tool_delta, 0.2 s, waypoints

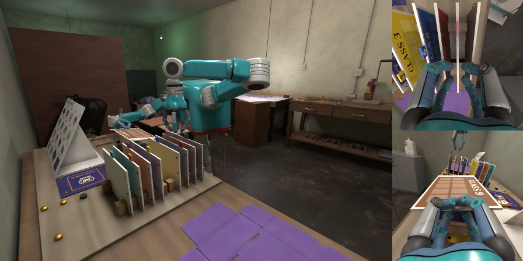R -388 301 995, 66 4 -75, -64 56 -53, 4, tips 0 -8 122, 8 0 123, 0 9 123, -9 0 123. L -76 203 674, 0 100 0, 8 0 100, 24, tips 0 18 123, 19 0 123, 0 -19 123, -19 0 124. Base. Camera 410, 0 30 95, 100 1 0

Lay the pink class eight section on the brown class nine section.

R485508487500498520496t500523483i467501470m500466471r533500471 L499499508500500500500t500500500i500500499m500500500r500500499 B500500500
